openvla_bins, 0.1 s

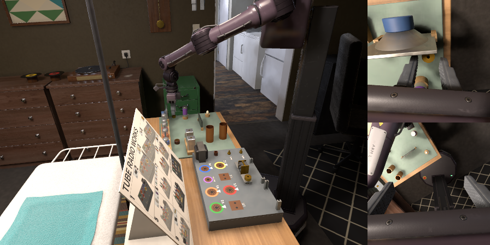R 71 -551 1095, 5 88 46, 37 -45 81, 110. L -58 -64 1310, 5 89 46, 7 -46 88, 33. Base. Camera 595, -5 -89 -46

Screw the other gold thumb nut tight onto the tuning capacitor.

128 128 128 128 128 128 255 128 132 130 128 128 128 77 128 128 128
